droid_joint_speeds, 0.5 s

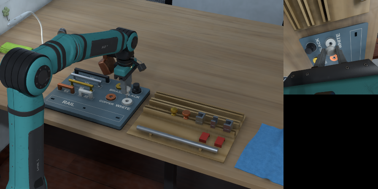R joints 13 7 105 0 69 -93, 688 -142 843, 0 0 -100, -99 16 0, 32. Camera -801 -661 1935, 78 24 -58, 28 -96 -2

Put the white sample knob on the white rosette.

[0.00, 0.01, 0.02, 0.00, -0.02, 0.00, 1.00]
